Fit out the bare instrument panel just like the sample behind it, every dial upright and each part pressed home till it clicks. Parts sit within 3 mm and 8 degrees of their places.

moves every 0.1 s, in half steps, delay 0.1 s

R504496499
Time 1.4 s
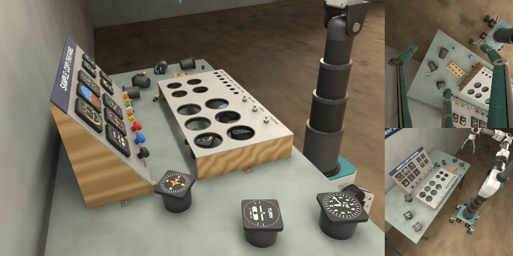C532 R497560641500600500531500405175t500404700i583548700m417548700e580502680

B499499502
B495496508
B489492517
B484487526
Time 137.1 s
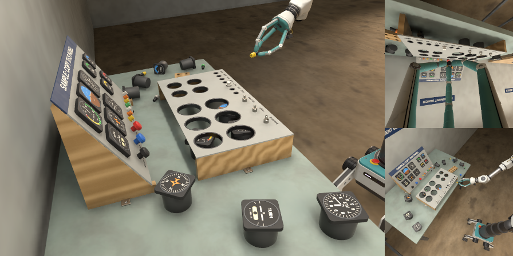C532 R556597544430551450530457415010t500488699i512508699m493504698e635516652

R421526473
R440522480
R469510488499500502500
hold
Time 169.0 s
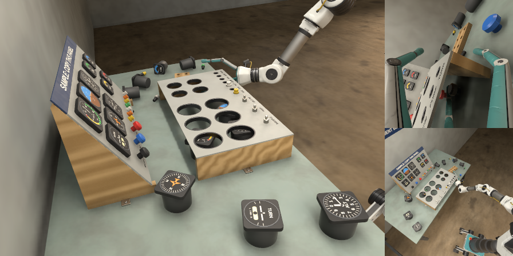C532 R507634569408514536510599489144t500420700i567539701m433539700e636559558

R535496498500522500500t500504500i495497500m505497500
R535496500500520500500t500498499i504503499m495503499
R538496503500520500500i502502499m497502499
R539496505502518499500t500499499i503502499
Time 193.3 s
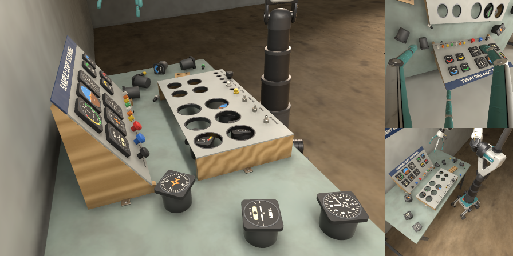C532 R432551549488591459475458413175t500403700i584548699m416548699e475463661

B498480515
B499485511
B499489508
B499493505
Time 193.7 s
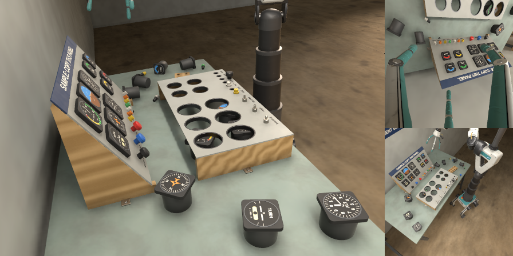C532 R426551544490591459478458412175t500403700i584548699m416548699e466463658

hold
hold
hold
hold
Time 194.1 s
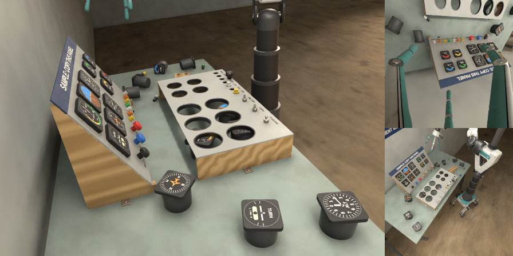C532 R425550543490591459479458412175t500403700i584548699m416548699e465463658

hold
hold
R523516479501484496500
R549534454500466492500
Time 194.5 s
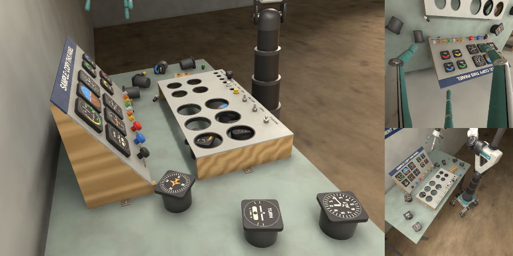C532 R426551543490591459479458412175t500403700i584548699m416548699e464464658

R575554428499446488500
R589566413497436484500
R596570407495432485500
R596568409495434483500
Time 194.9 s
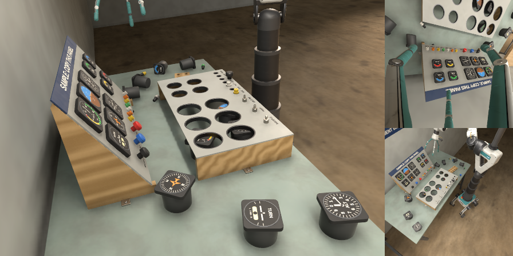C532 R438559533509590458502458409175t500403700i584548699m416548699e453473648

R585558421494442485500
R576550432492450488500
R576552432488450487500
R581558428485446486500
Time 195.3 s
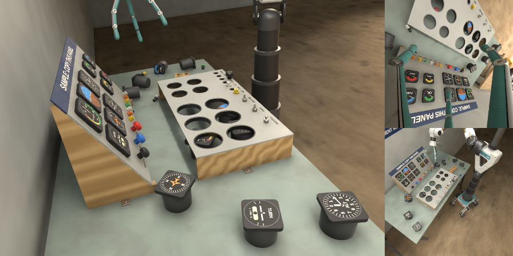C532 R453569520529587461527453416175t500403700i584548699m416548699e443483635

R584560423483446484500
R580558424481448485500
R575554430481454485500
R573552435479456485500
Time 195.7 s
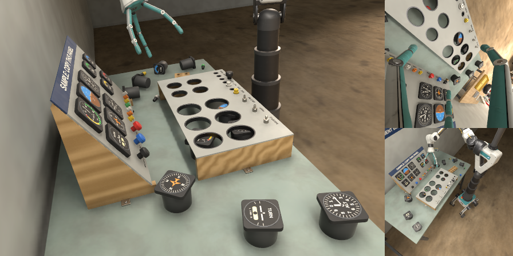C532 R467579508548580465546443432175t500403700i584548699m416548699e436494620

R579558429477452484500
R590566417472448481500
R599572411467444479500
R598574409464446477500
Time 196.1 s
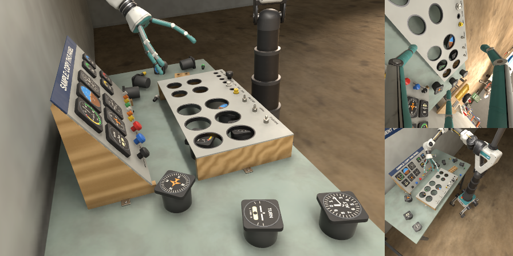C532 R481588496565570471555430455175t500403700i584548699m416548699e434505601

R586570423467454479500
R570566440472464483500
R550564464480478483500
R534564482486490481500
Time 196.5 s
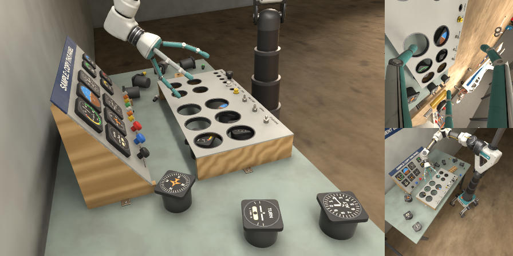C532 R495599484579557478554418482175t500403700i584548699m416548699e436517581

R531566491489498478500
R536566494491500478500
R547562490493500475500
R555558488493500475500e533582463
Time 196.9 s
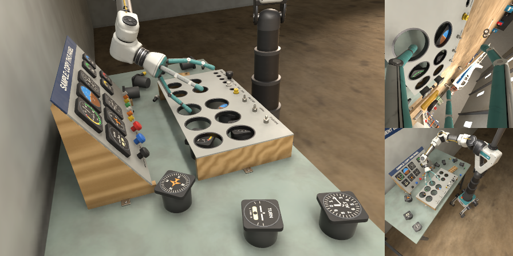C532 R501609482586546478544411488175t500403700i584548699m416548699e440527574

R563552486492500473500e539594470
R564550485492502473500e544602479
R567546487493502475500e547602484
R566540489494500481500e547594488
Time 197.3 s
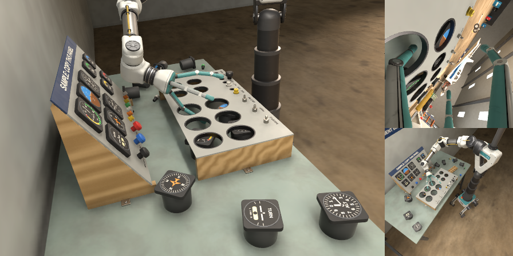C532 R511617479592531476530405492175t500403700i584548699m416548699e446542570

R553526503497486488500e545576483
R539512518498472494500e542558473
R526502532499462498500e539542463
R521500537500458500500e539530455
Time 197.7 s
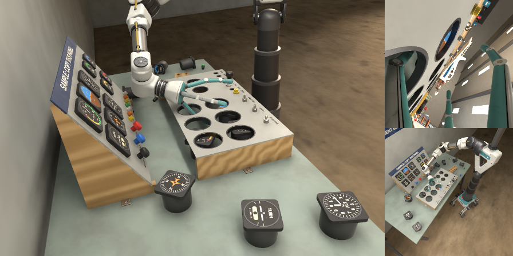C532 R519621480596524484523403496175t500403700i584548699m416548699e453552567

R516498539500458500500
R514498540502460499500
R511498536502466499500
R508496533502470499500t500501500
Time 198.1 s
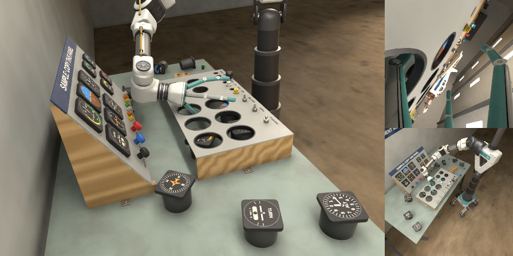C532 R521621487597524506524403502175t500403699i584548699m416548699e458555560

R505496530502472499500
R502496529501474498500
R499498525502476499500
R499496525500476500500
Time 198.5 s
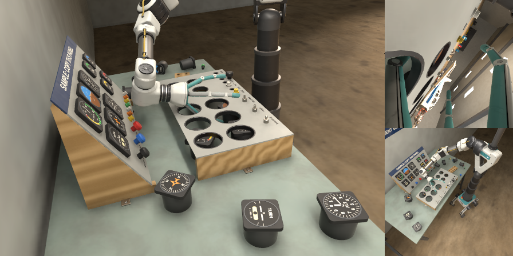C532 R521621493595523521523403505175t500403699i584548699m416548699e461556555

R497496524500476500500
R497496524500476500500
R497496518500482500500
R497496509
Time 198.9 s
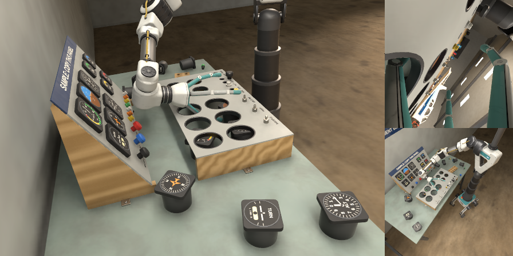C532 R520621497592523533522403508175t500404699i584548699m416548699e465556551

R484486496497500505500
R466476483497506509500
R447464476496508514500e476462497
R436456475494504514500e476454488
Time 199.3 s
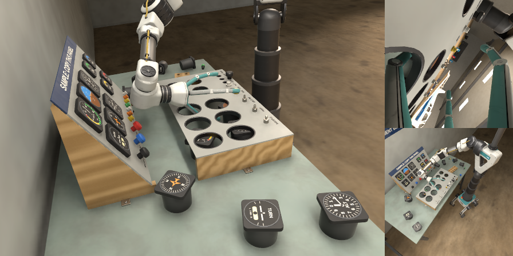C532 R516620496591526533524403509175t500404699i584548699m416548699e463553551

R433450476492502517500e472448491
R433442478494500521500
R441432482492500523500
R448424486491500526500
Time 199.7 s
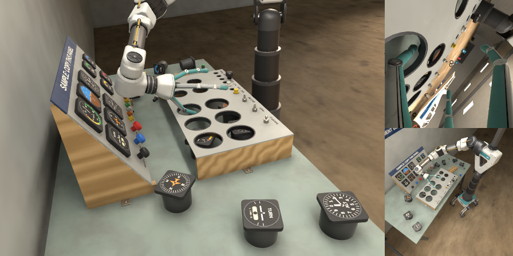C532 R505613491588536531534407512175t500404699i584548699m416548699e457544551

R457422488491500526500
R463426488492500523500
R477446492494500516500
hold
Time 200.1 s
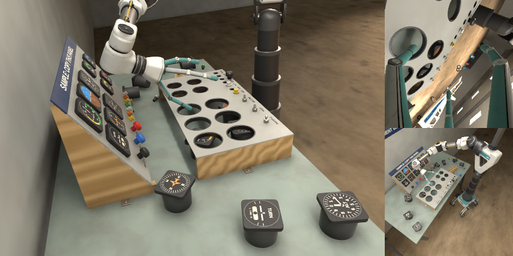C532 R497602489582549529546413516175t500404699i584548699m416548699e451536555

hold
hold
hold
hold
hold
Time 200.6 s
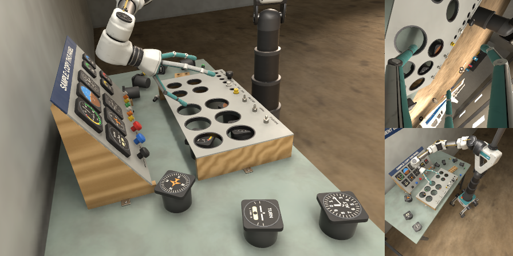C532 R496600488581551529548414517175t500404699i584548699m416548699e450535556

R502496506
hold
R502496506
hold
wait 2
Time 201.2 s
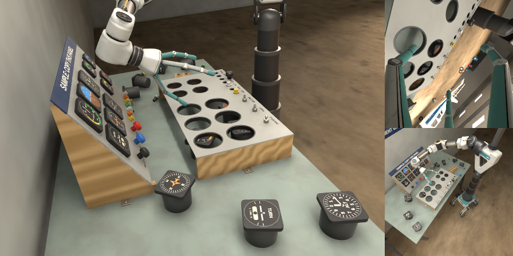C532 R496600489581551529548414517175t500404699i584548699m416548699e450535556

B499504500
B496510500
B492519500
B489527500
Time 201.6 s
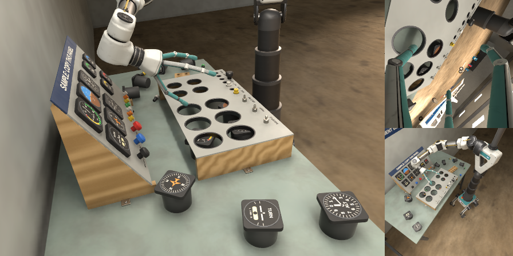C532 R499600490581551529548414517175t500404699i584548699m416548699e454535558

B486534500
R511494503 B483540499
B480546499
B477552500
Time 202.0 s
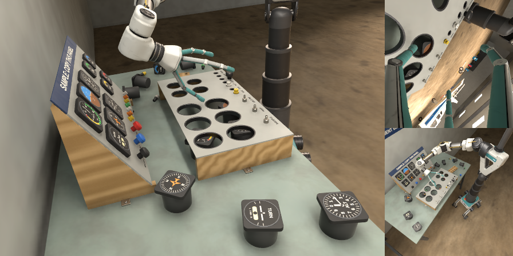C532 R517600496581551529548414517175t500404699i584548699m416548699e470535564

B475556500
B474560499
B474563499
B473565500
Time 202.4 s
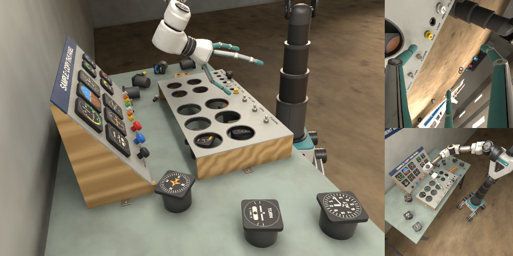C532 R543600506581551528548414517175t500404699i584548699m416548699e496535574

B472566500
B471566499
B472565499
B473563500
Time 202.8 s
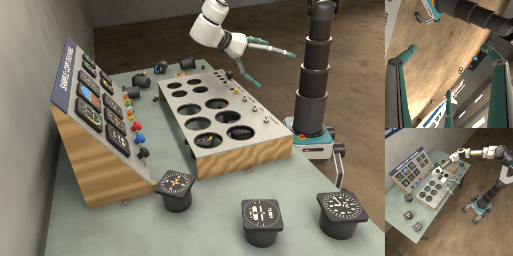C532 R571599517581551528548414517175t500404699i584548699m416548699e525535584

B475561500
B476557499
B478552499
B480546500
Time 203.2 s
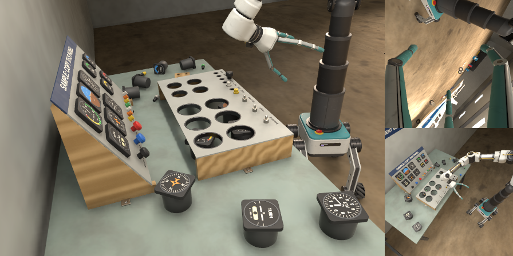C532 R597599526581551528549414517175t500404699i584548699m416548699e550535593

B483540500
B486533500
B489526500
B492519500
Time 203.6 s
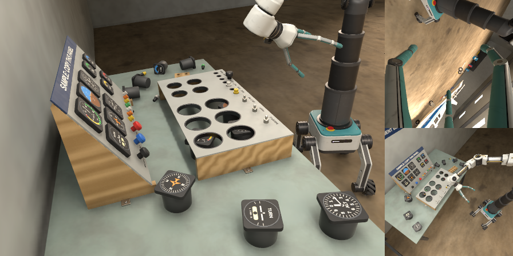C532 R612599531581551528549414517175t500404699i584548699m416548699e566535598

B495511500
hold
hold
hold
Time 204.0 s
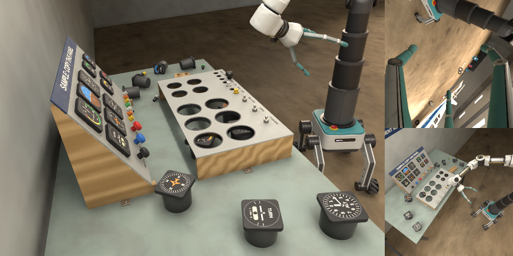C532 R614600532581551528548414517175t500404699i584548699m416548699e569535599

hold
hold
hold
R493500498489502518500t500501501i499499501m502500501
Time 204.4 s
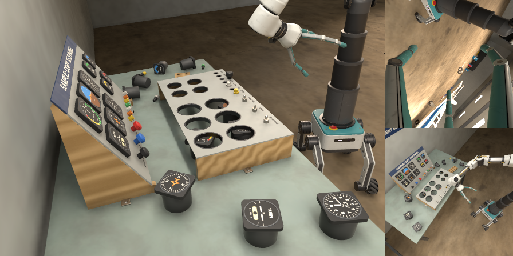C532 R614600532581551528548414517175t500404699i584548699m416548699e568535600

R476506495477502534500t500507502i491495503m509495503
R458512492465504552500t500502500i498499500m502499500
R450516492460504562500t500502499i498499499m501499499
R447520489456504569500t500502499i500500498m500500498
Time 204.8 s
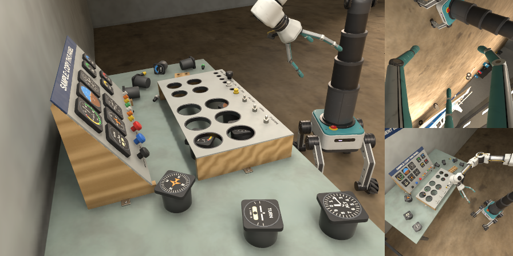C532 R607603530567572518567431528171t500408700i579546700m421546700e563530608

R446522487456504571500t500506499i496498499m504498499
R450520487456504569500
R455520488458504564500t500505500i496498500m504498500
R462518490464502556500t500505500i496497500m504497500
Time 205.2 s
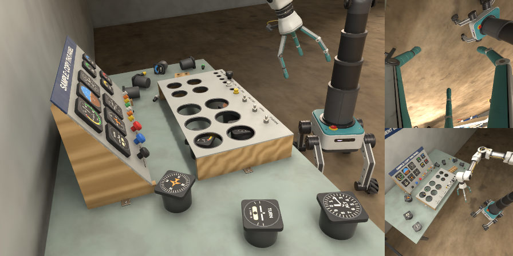C532 R596609526534594496587470538159t500414699i575543700m425543700e557524619

R468516491471502550500t500506500i496497500m504497500
R466520491472500552500t500505500i496498500m504498500
R462524490471502558500t500506500i496498500m504498500
R459528489467502566500t500505500i496498500m504498500
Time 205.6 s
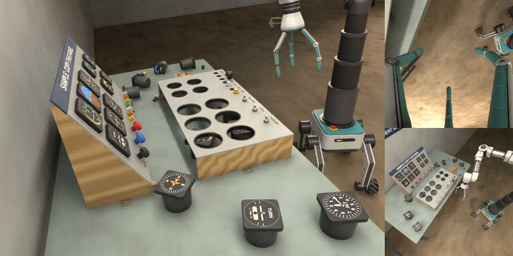C532 R588613523505598480592504540145t500422699i569540700m431540700e556523624

R457530488468502570500t500505500i496498500m504498500
R463528486471500565500i496498500m504498500
R467524487475500557500t500505500i496497500m504497500
R465524487477502557500i496497500m504497500e516544483
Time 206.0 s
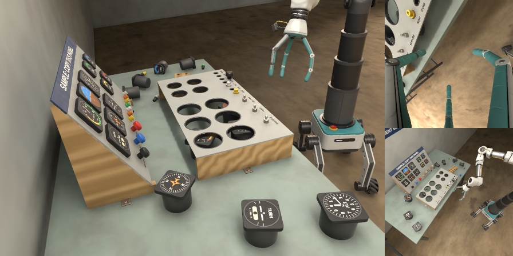C532 R579618520471589465584541536133t500428699i564537699m436537699e558529623

R463528488476504559500t500505501i495497501m505497501e522556477
R456534486476504567500t500514501i483490501m517490501
R453538483473506572500t500505500i497498500m503498500
R449540482474506576500t500501499i498499499m502499499
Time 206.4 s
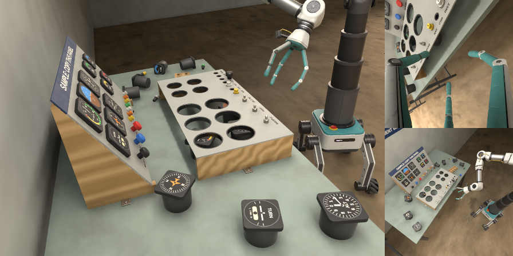C532 R569622517442569456565572526107t500440700i552529700m448529700e563540618

R451542481474506576500t500503499i496498499m504498499
R453538483477506571500t500502500i499500500m501500500
R458532483481506562500t500506500i495497500m505497500
R457524481484506551500t500501500i499500500m501500500
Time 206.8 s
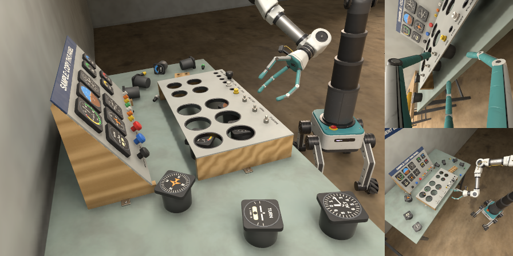C532 R559627513419534452532594514105t500441699i551529700m449529700e573555611

R457518481488504539500i499500500m501500500
R464510485493502525500i501501500m499501500
R476504490496502514500
R488500495498500507500i501500500
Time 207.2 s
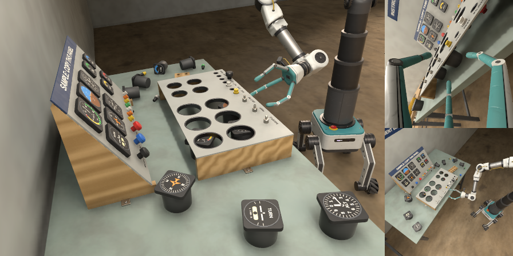C532 R553629511414517452515599508103t500442699i550529700m450529700e579561608

hold
hold
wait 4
R498496501
hold
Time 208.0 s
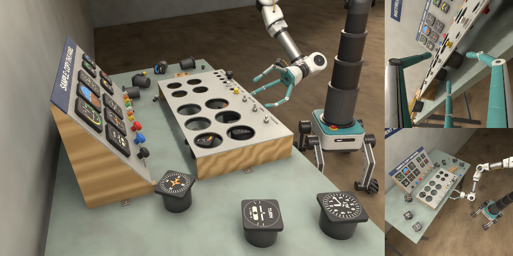C532 R552629510414516452514599508103t500442699i551529700m450529700e580562607

hold
hold
hold
R482496482
R460496462
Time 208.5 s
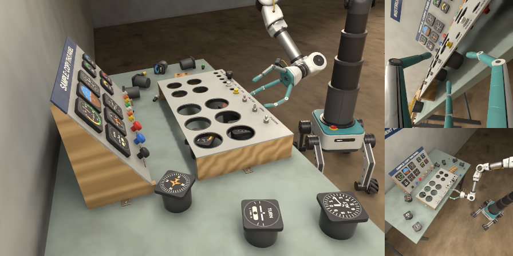C532 R551629510414516452514599508103t500442699i551529700m450529700e580562607

R441496449
R433498449
R428496454500500500500e509492472
R426494459
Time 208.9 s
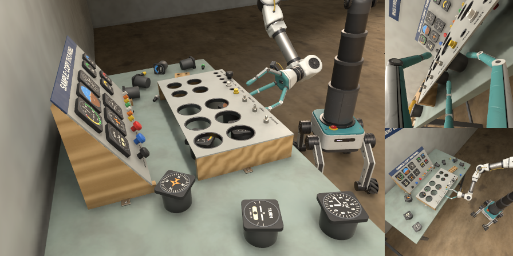C532 R542629502413516453514599508103t500442699i551529700m450529700e581561603

R426494461
R433494463t500503500i498499500m502499500
R451496475t500509500i493496500m507496500
R473496487t500512500i490494500m510494500
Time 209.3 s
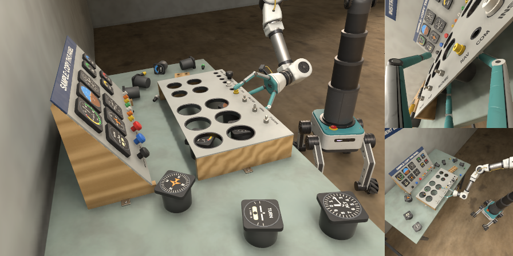C532 R530629495413515453513599508100t500444699i549528700m451529700e583560600

Rt500505500i491495500m509495500
R501496502t500504500i496498500m499500500
R517496508t500506499i492496499m508496499
R537496512t500516498i479489497m521488497
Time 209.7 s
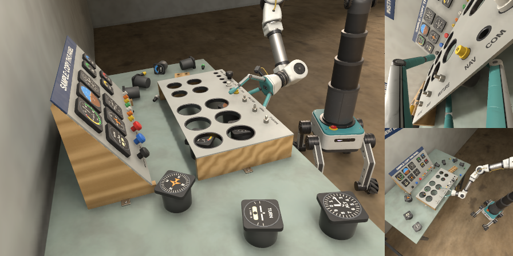C532 R528629494413516453514599508085t500454699i543524700m455525700e583560599

R555496515t500524496i467481493m534481493
R562492519t500494501i496500500m504500500
R562490519i496502500m504503500
R564492521i495503499m505504500
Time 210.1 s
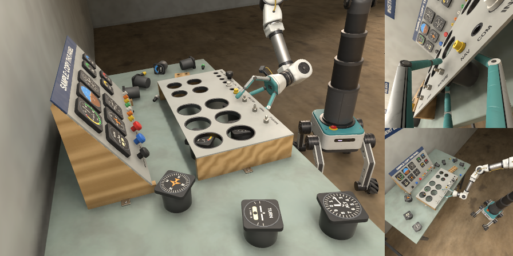C532 R535629496414516452514599508076t500463698i543522700m457522700e583561601

R562496519i493500500m507500500
R561498517t500503501i498502500m502501500
R546496514t500509501i499501500m501500500
R530498510t500506500
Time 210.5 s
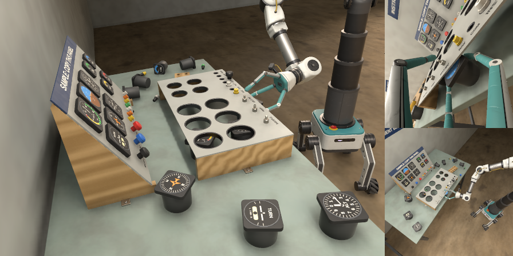C532 R545629499413516452514599508082t500458700i544525700m457525700e583562602

Rt500504499i490494499m509494499
Rt500504498i486492498m513492498
Rt500503499i489494499m510494499
Rt500507499i485492498m514492498
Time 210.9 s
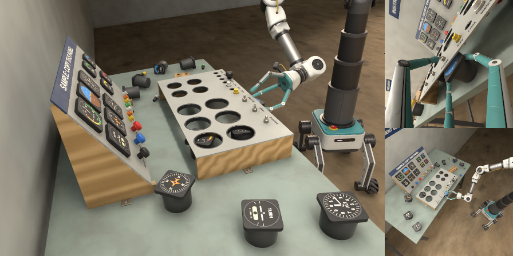C532 R547629500413516452514599508070t500466698i541522699m461522699e584563602

hold
Rt500505499i484492498m515493498
Rt500504499i483493497m517493497
Rt500504499i481492497m518493497
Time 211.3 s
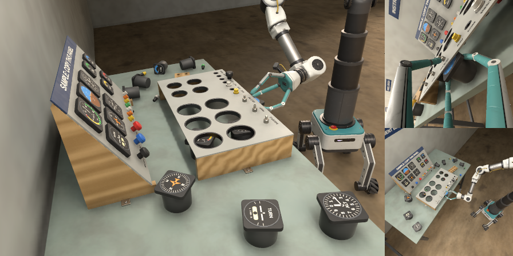C532 R547629500413516452514599508063t500472697i540520699m462518699e583563602

Rt500504499i480492496m520492496
Rt500503499i479492496m521492496
Rt500503499i477491496m522492496
R503494503t500503499i476491495m524492495
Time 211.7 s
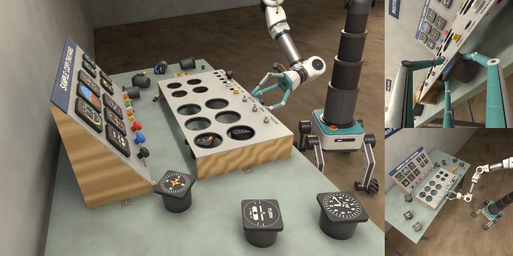C532 R547629500413516452514599508059t500477696i540518699m462516699e583563602

Rt500503499i474490495m525491495
Rt500503499i473490494m527491494
Rt500503499i471489494m528491494
Rt500504499i470489493m529491493
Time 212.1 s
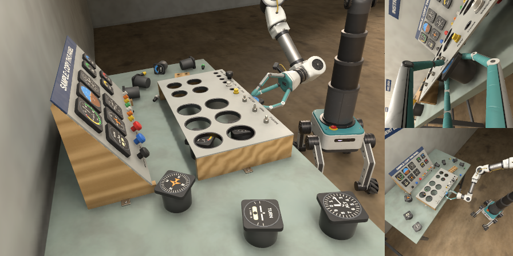C532 R547629500413516452514599508055t500481695i540517699m463514699e583563602

R512494505t500504499i468488493m530490493e502496493
R530492510t500503499i467488492m532490492
R548492515t500503500i466487492m533490492
R559490518t500500501i468489493m531492493
